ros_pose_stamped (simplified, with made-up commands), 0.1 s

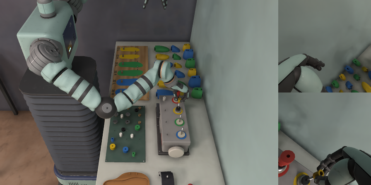R 595 -181 1040, 0 0 -100, 98 -17 0, 7, tips 13 27 104, 20 48 105, 6 46 105. L 471 143 1348, 0 0 -100, -100 0 0, 81, tips 13 10 103, 18 -89 104, 3 -90 105. Base. Camera 411 -997 1873, -1 72 -70, 100 1 0
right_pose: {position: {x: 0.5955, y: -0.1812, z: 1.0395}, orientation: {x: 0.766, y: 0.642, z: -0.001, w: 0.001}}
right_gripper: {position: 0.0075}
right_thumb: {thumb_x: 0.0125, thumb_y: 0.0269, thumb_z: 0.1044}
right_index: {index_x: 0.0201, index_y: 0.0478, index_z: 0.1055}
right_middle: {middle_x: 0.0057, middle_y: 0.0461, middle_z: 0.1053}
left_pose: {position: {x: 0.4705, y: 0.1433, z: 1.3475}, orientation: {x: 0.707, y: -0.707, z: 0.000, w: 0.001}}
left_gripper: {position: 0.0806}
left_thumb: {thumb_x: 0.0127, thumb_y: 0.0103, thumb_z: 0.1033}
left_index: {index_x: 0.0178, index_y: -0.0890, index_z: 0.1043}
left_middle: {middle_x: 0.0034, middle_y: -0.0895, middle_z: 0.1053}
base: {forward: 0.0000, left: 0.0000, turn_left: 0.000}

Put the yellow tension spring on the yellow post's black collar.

right_pose: {position: {x: 0.5968, y: -0.1830, z: 1.0338}, orientation: {x: 0.766, y: 0.642, z: -0.001, w: 0.001}}
right_gripper: {position: 0.0000}
right_thumb: {thumb_x: 0.0133, thumb_y: 0.0328, thumb_z: 0.1027}
right_index: {index_x: 0.0200, index_y: 0.0449, index_z: 0.1043}
right_middle: {middle_x: 0.0055, middle_y: 0.0433, middle_z: 0.1042}
left_pose: {position: {x: 0.4709, y: 0.1437, z: 1.3473}, orientation: {x: 0.707, y: -0.707, z: -0.001, w: 0.001}}
base: {forward: 0.0001, left: 0.0001, turn_left: 0.000}
